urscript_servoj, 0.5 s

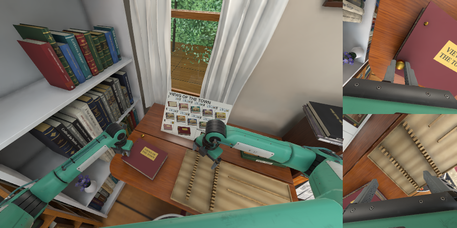R joints 41 49 -62 129 -121 98 -53, 411 -178 184, 1 1 -100, -84 -54 -1, 110. L joints 31 35 -49 99 45 -96 28, 530 236 64, -1 0 -100, -28 -96 0, 21. Torso joints 738. Base. Head -6 45. Camera 137 20 775, 70 -9 -71, -10 -99 2
servoj([0.7180, 0.8493, -1.0775, 2.2447, -2.1085, 1.7058, -0.9303]) # right
rq_move(0) # right
servoj([0.5449, 0.6075, -0.8502, 1.7311, 0.7856, -1.6805, 0.4910]) # left
rq_move(207) # left
set_torso([0.738])
set_base([0.000, 0.000, 0.0000])
set_head([-0.1038, 0.7870])

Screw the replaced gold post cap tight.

servoj([0.7191, 0.8506, -1.0757, 2.2471, -2.1060, 1.7073, -0.9296]) # right
servoj([0.5667, 0.6240, -0.8814, 1.7382, 0.8019, -1.6637, 0.4011]) # left
rq_move(184) # left
set_torso([0.736])
set_base([0.000, 0.000, -0.0002])
set_head([-0.1053, 0.7900])
